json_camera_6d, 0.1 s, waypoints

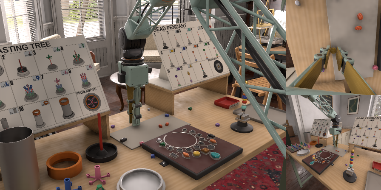R -35 101 1264, 2 94 34, 43 30 -85, 21. Base. Camera 559, -2 -94 -34
{"arm": {"position": [-0.035, 0.101, 1.264], "rotation": [0.900, -0.162, 0.404, 0.435, 0.299, -0.849], "gripper": 0.021}, "base": [0.000, 0.000, 0.000]}

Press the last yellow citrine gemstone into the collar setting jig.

{"arm": {"position": [-0.035, 0.101, 1.264], "rotation": [0.904, -0.155, 0.398, 0.427, 0.300, -0.853], "gripper": 0.013}, "base": [0.000, 0.000, 0.000]}
